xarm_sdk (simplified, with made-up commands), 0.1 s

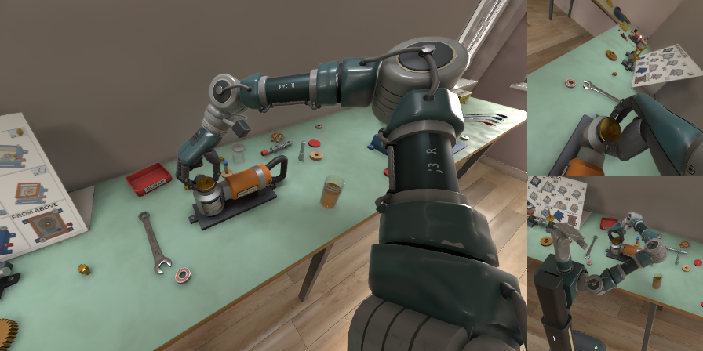R 513 -90 993, 0 -1 -100, 5 100 -1, 41, tips 15 18 125, 23 74 125, 6 74 125, -10 40 63, -21 39 57. Base. Head -30 42. Camera 124 -45 1336, 64 -37 -67, -50 -87 0
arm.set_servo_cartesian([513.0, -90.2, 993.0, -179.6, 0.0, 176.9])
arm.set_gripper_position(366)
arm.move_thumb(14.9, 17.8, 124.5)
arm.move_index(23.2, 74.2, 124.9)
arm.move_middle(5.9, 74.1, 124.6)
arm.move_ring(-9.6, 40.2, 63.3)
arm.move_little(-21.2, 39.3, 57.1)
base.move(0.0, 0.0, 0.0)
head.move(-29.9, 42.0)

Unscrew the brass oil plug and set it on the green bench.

arm.set_servo_cartesian([513.0, -90.7, 985.6, -179.8, -0.4, 179.2])
arm.set_gripper_position(231)
arm.move_thumb(15.4, 25.9, 123.6)
arm.move_index(23.7, 71.9, 125.4)
arm.move_middle(5.9, 70.9, 124.2)
arm.move_ring(-9.7, 40.3, 63.2)
arm.move_little(-21.0, 39.3, 57.0)
base.move(-0.1, -0.2, 0.0)
